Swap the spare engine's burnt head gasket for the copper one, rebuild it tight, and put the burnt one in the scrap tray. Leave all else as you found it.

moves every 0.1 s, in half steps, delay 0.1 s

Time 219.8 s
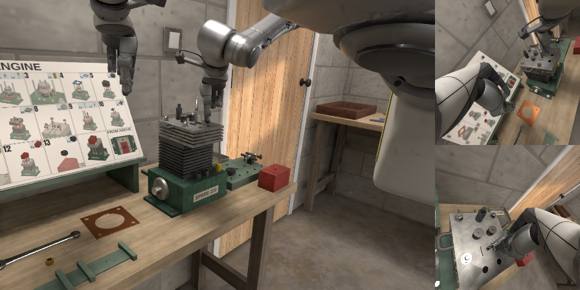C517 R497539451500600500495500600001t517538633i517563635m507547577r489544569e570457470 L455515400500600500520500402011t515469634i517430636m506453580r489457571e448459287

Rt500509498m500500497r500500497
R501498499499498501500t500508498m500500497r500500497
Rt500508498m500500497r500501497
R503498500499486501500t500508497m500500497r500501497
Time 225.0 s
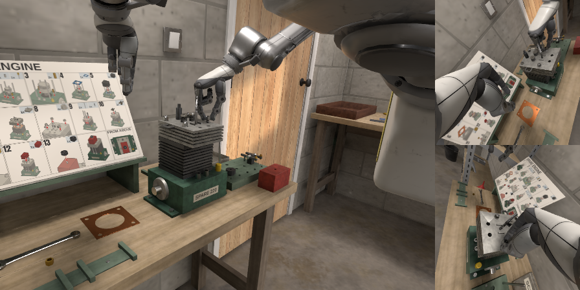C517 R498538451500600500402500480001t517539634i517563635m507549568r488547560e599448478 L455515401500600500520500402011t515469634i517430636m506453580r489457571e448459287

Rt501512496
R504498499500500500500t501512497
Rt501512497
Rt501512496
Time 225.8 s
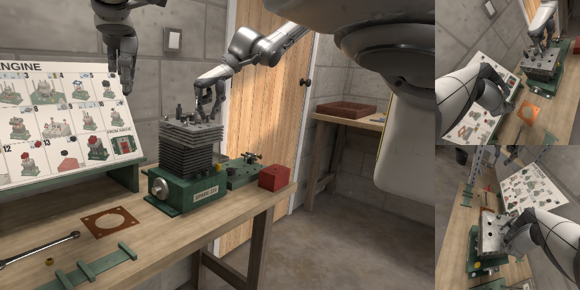C517 R497537451500600500403500476001t517539634i517563635m507549568r488547560e598445477 L455515401500600500520500402011t515469634i517430636m506453580r489457571e448459287

R501486499t500512496
R501480499t500512496
R504478499t500512496
R504482499t500512496e493480490
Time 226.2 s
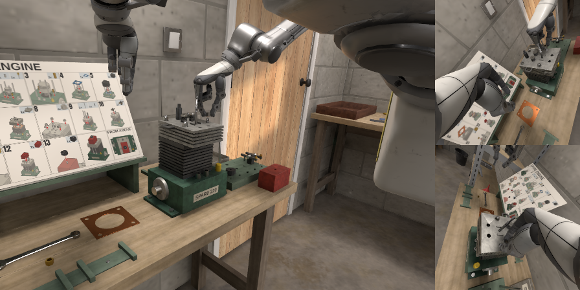C517 R497534451500600500403500476001t517539634i517563635m507549568r488547560e598443476 L455515401500600500520500402011t515469634i517430636m506453580r489457571e448459287

Rt500512496
Rt500512496
Rt500512496
Rt500512496 Li500502499
R511488506t500512496 Lt500499500i500503499
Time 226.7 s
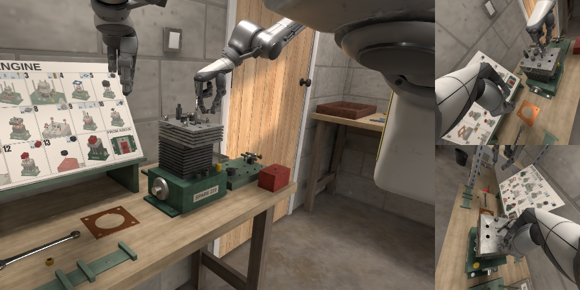C517 R497533451500600500403500476001t517539634i517563635m507549568r488547560e598441475 L455515401500600500520500402011t515469634i517430636m506453580r489457571e448459287

R522474518t500512496 Lt500494499i500507498m500500499r500500499
R530472526500506500500t500512496 Lt500499500i499500500m500500501r500500501
R536480529500514500500t500512496 Lt500498500i500501500m500500501r500500501
R543490534500524500500t500512496 Lt500502501i500497501
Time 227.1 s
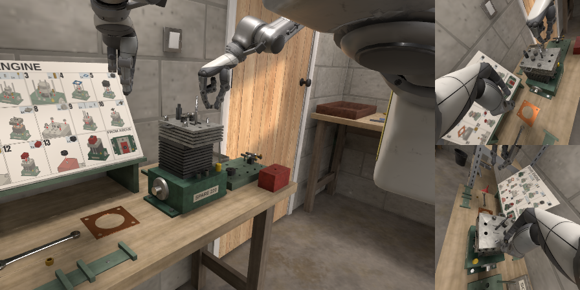C517 R501529454500600500403500477001t517539634i517563635m507549568r488547560e603437475 L455515400500600500520500402005t516465634i517435634m506453579r489457571e448459287

R550496538499532499500t500511496
R555502544499536499500t500511496 Lt500501500
R557508545500538500500t500512496 Li499499500
R554520548500538500500t500512497e552532514
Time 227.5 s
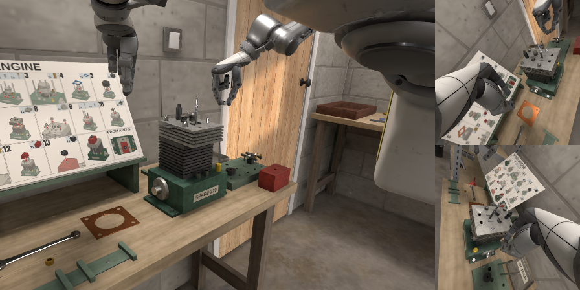C517 R511528463500600499400500498001t517538634i517563635m507549568r488547560e616441478 L455515401500600500520500402008t516467634i517432635m506453580r489457572e448459287

R550530549500536500500t500512497e542534512
R544544552501536499500t500512496e534544515
R540558553501538499500t500512496e525554518
R538568555500538500500t500512496e515556516 L505502514500506500500
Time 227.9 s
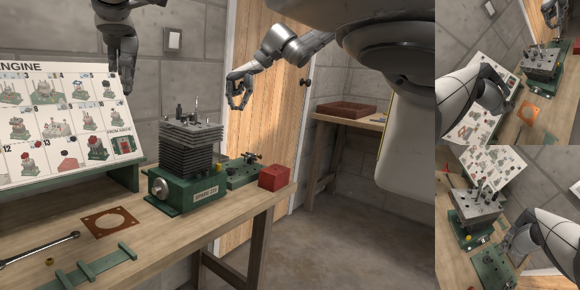C517 R521534473500600500403500526001t517539634i517563635m507549568r488547560e627448481 L455515401500600500520500402008t516467634i516432635m506453580r489457572e448459287

R539572556500538500500t500511496e514554515 L510506534500510500500
R538572558500536500500t500511496e510554513 L518512560500516500500
R535572555501536501500t500512496e507556513 L522514581500522500500
R531566545503536500500t500512497e500550511 L524516593501526501500
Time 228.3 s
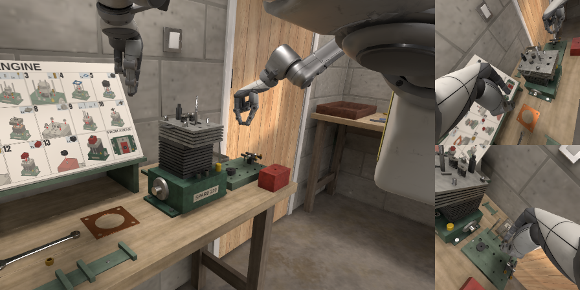C517 R529549485500600499414501551001t517538634i517563635m507549568r488547560e631460484 L457516408500600499513499401008t516467634i516432635m506453580r489457572e447460295

R525560532501532499500t500512497e490544510 L527518596503526500500
R518556522500520500500t500512496e491540508 L527518596503526500500
R512556516501508501500t500512496e490540507 L524516595503528500500
R508560512t500512496 L524514593501526501500
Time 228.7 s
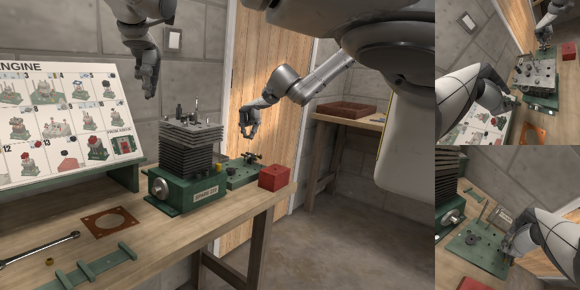C517 R534563494500600499427501569001t517539634i517563635m507549568r488547560e631469486 L462521428501600499494499400008t516467634i516432635m506453580r489457572e446464315

R505562506t500511496 L523514588501524501500
R504560502t500511496 L521512571503520500500
R503560500t500512496 L514508550503514500500
R502560496t500512497 L508502526503508500500
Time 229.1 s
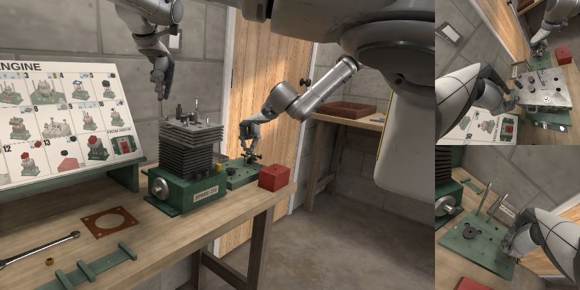C517 R535576496500600500428500569001t517538634i517563635m507549568r488547560e629478487 L467524447501600499476499403008t516467634i516432635m506453580r489457572e449468335

R502558496t500512497e480546502
R499544496t500512496e482534501
R500530497t500512496
R500518497t500512496
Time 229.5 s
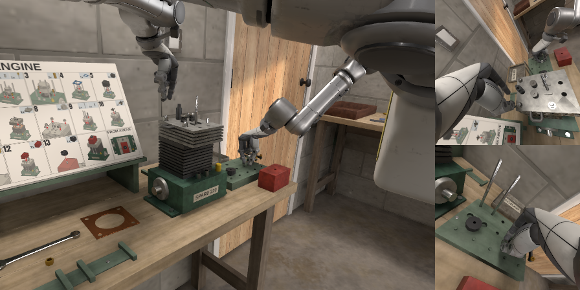C517 R535588496500600500428500569001t517539634i517563635m507549568r488547560e627487487 L467525451501600500472500404008t516467634i516432635m506453580r489457572e450470339

R501512499t500511496
R501506499t499511496
Rt499511496 Li501500500
R500500497t500512497
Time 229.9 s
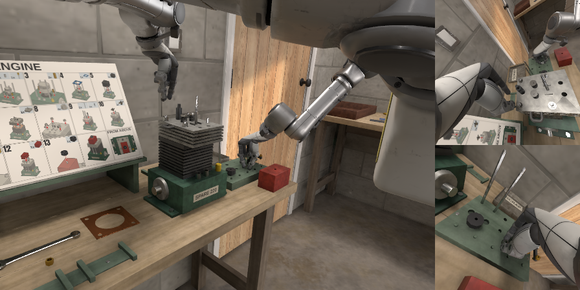C517 R535592496500600500428500569001t517538634i517563635m507549568r488547560e626490487 L468525451501600500473500404008t516467634i516432635m506453580r489457572e450470339

Rt500512497 Li499500500
Rt499512497 Li499500500
Rt499512496
Rt499511496
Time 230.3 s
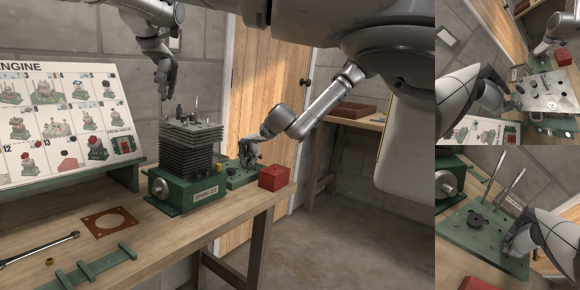C517 R535592496500600500428500569001t517539634i517563635m507549568r488547560e626490487 L467525450501600500473500404008t516467634i516432635m506453580r489457572e450470339

Rt499511496 L499498496
Rt499511496
Rt499512496 L499498496
Rt499512497
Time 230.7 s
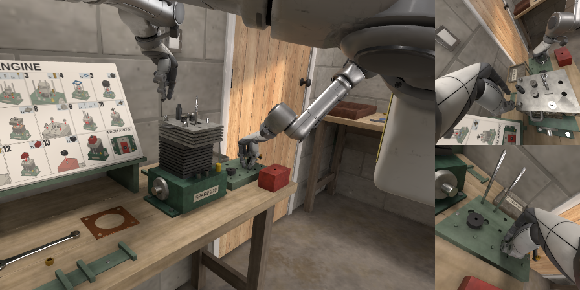C517 R535592496500600500428500569001t517538634i517563635m507549568r488547560e626490487 L467525450501600500473500404008t516467634i517432635m506453580r489457572e450470339

Rt499512497
Rt499508498i501493498 L500504497
Rt500502499i500498499 L500518497
Rt500499500i500500499 L500534497
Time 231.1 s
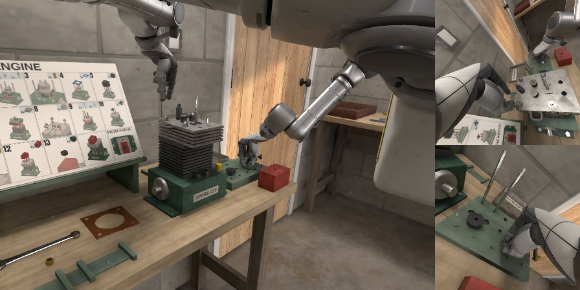C517 R535592496500600500428500569001t517538634i517563635m507549568r488547560e626490487 L467525450501600500473500404008t516467634i517432635m506453580r489457572e450470338

R500500497500502500500i500501500 L500542497e500520508
Rt500499500 L500542497
Rt500498500 L500534497
R501496499500498500500t499495500i499503500 L502528496
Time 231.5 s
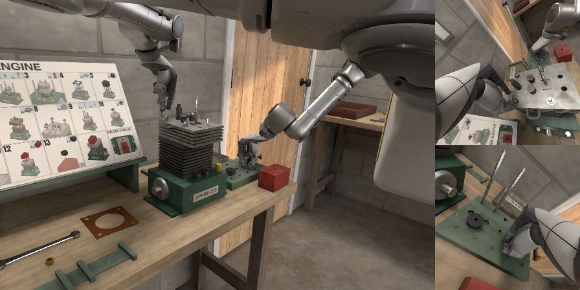C517 R535592496500600500428500570003t516537634i517565635m507549568r488547560e626490487 L467533450501600500472500404008t516467634i517432635m506453580r489457572e449474339

R501484499t499494500i499504500 L500522497
R500468497m500500501r500499501 L501516499
R500452497t500498500m500499505r500498505 L500508497
R500438494m500499504r501497507
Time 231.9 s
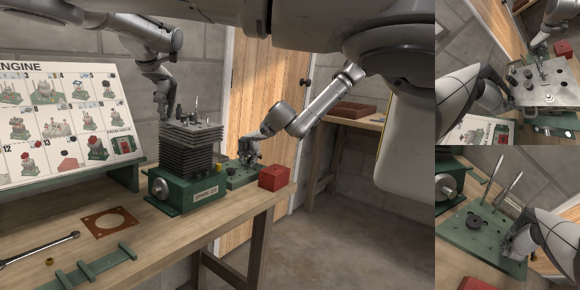C517 R535589496500600500428500569011t515532634i516569635m507549568r488547560e627488487 L467539450501600500473500404008t516467634i517432635m506453580r489457572e449477339

R499418490m500499508r501498507e507440499
R496404484m500500505r500499505e504430496
R495398480m500500503r500500504e504430493
R495396474m500500502e505434490
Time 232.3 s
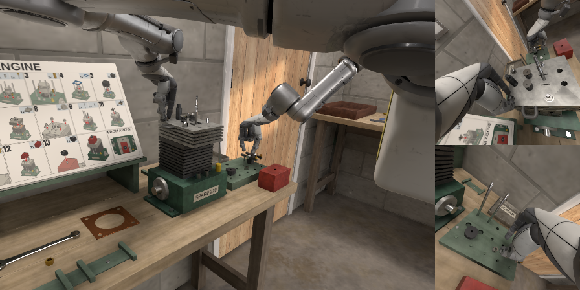C517 R535573494499600500428499569011t515531634i516570636m507547576r489543569e630476487 L467539450501600500473500404008t516467634i517432635m506453580r489457572e449477339

R494396473m500500502e506436489
R494396470m500500502e505438487
R494396470m500500502e506440486
R494396470m500500502e503438483
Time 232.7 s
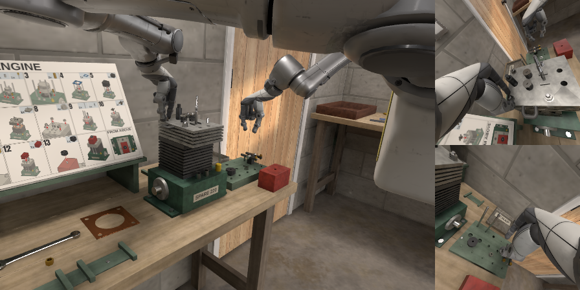C517 R534551489499600500428499569011t515531634i516570636m507547578r489544571e633462484 L467539450501600500473500404008t516467634i517432635m506453580r489457572e449477339

R492396471m500500502e503442483
R492396471
R494400473
R495410474
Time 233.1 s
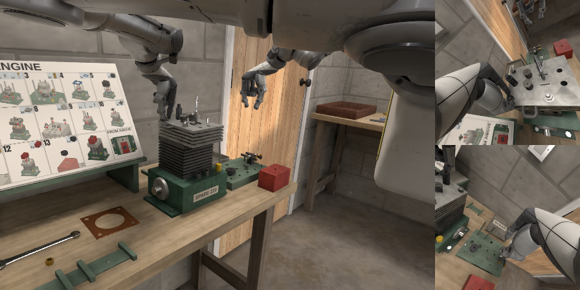C517 R532530484499600500428499569011t515531634i516570635m507547580r489544571e636451480 L467539450501600500473500404008t516467634i517432635m506453580r489457572e449477339

R496432479
R498454486
R499478493
hold
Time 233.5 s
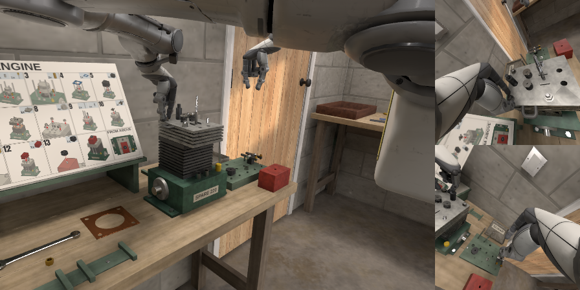C517 R532516480499600500428500569011t515531634i516570635m507547580r489544571e637444478 L467539450501600500473500404008t516467634i517432635m506453580r489457572e449477339

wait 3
R500498497 Li499499501
R497498497
hold
R500498497
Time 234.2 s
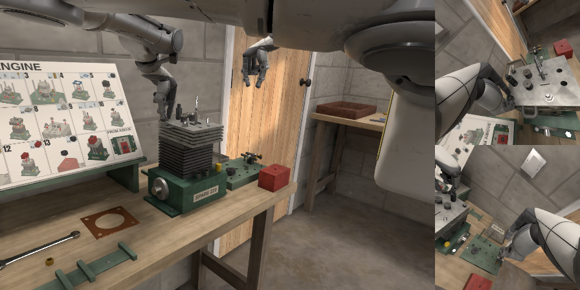C517 R531515480500600500428500569011t515531634i516570635m507547580r489544571e637444477 L467539450501600500473500404008t516467634i516432636m506453580r489457572e449477339

hold
Li500502500
L501500499500496500500t501496500i501506499
L501500499500494500500i501507499
L502500496t501496500i501506500
L502500496501504501500t500498500i500501500
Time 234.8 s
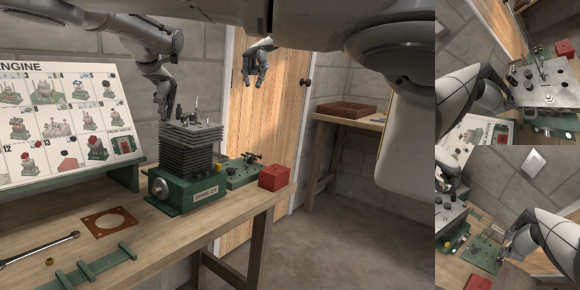C517 R531515480500600500428500569011t515531634i516570635m507547580r489544571e637444477 L467539450501600500475500403004t516465634i517437636m506453580r489457572e449477339

L500500497499502501500t501494498i501506498m500500499r500500499
L500500497499496501500t501490497i502510496m500500496r500500497
L500500497500470500500t501489497i502511496e499512499
L502500496500438500500t501488497i502512496m500500497r500500497e496530493
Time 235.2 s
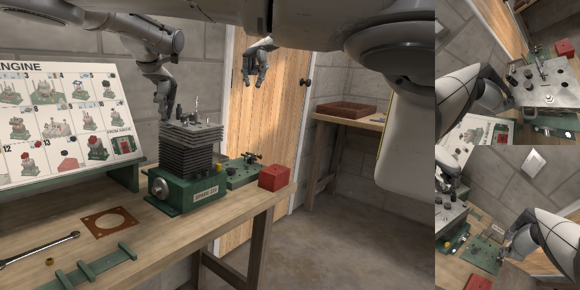C517 R531515480500600500428500569011t515531634i516570635m507547580r489544571e637444477 L467539450500600500475500403002t516464634i518438636m506453579r489457570e449477339

L500500494500416500500t501489497i501510497m500500497r500500497
L500500497500402500500t501489497i501511496m500500497r500500497
L500500497501396501500t501490497m500500497r500500497
L500500497500394503500t501490497m500500497r500499497
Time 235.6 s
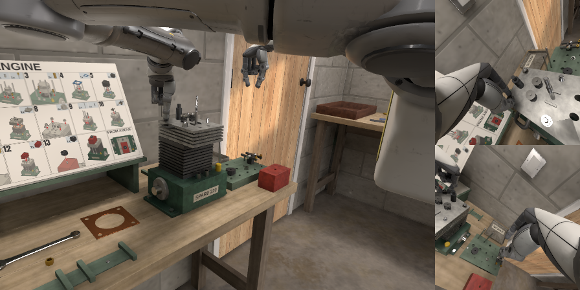C517 R531515480500600500428500569011t515531634i516570635m507547580r489544571e637444477 L467539450501600499530499405001t516463634i517437636m507453574r489457566e449482340

L500500497499394501500t501490497m500500497r500499497e536510579
Re496498501 L501500499499394501500e546494586
L502500496499394501500t501490497m500500497r500499498e551494592
L502500496497396503500e558496591
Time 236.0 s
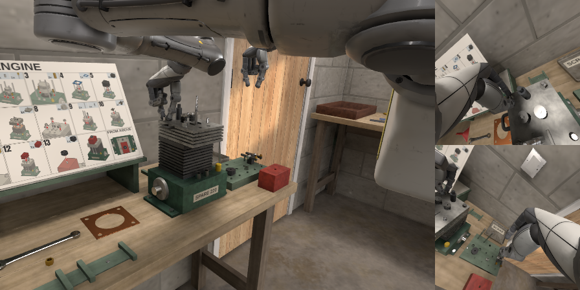C517 R531515480500600500428500569011t515531634i516570635m507547580r489544571e637443477 L467539450502600501588499452002t516463634i517438635m507453571r489456563e456484354

L502500496497412503500t500494498i501507498m500500499e556480577
Lt500499500i500501500m500500501r500501501e536468546
L503500494499506501500t500501500i500499500m500500502
L503500494500556500500
